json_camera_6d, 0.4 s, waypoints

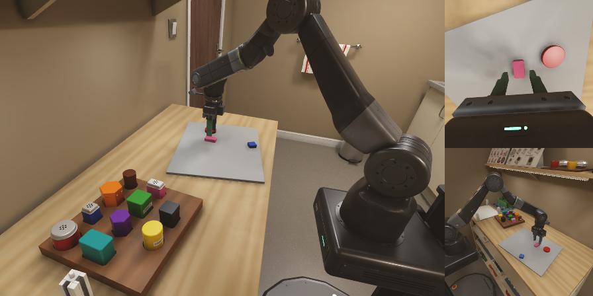R -45 -72 1001, -8 86 50, 24 -47 85, 46. Camera 497, 8 -86 -50
{"arm": {"position": [-0.045, -0.072, 1.001], "rotation": [-0.967, -0.186, 0.175, 0.244, -0.470, 0.848], "gripper": 0.046}}

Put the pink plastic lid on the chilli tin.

{"arm": {"position": [-0.049, -0.044, 1.019], "rotation": [-0.967, -0.186, 0.175, 0.244, -0.470, 0.849], "gripper": 0.046}}
